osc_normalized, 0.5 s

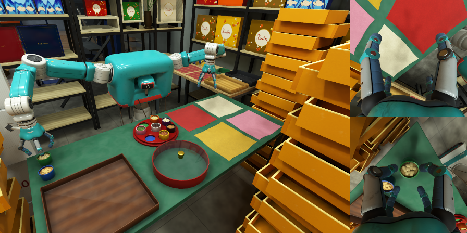R 342 -657 83, 0 1 -100, -10 99 1, 62, tips 0 -37 123, 37 0 123, 0 38 123, -37 0 123. L 381 290 210, 0 0 -100, 0 -100 0, 126, tips 0 73 123, 73 0 123, 0 -73 123, -73 0 123. Base. Camera 1176 -560 648, -68 52 -52, 59 81 4

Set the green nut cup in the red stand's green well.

[-0.009, 0.007, -0.110, 0.000, 0.000, 0.000, -0.16, 0.000, -0.036, 0.000, 0.034, 0.000, 0.000, 0.000, 0.030, 0.000, -0.040, 0.000, 0.000, 0.000, 0.000, 0.000, 0.000, 0.000, 0.000, -1.00, 0.000, 0.000, 0.000, 0.000, 0.000, 0.000, 0.000, 0.000, 0.000, 0.000, 0.000, 0.000, 0.000, 0.000, 0.000]
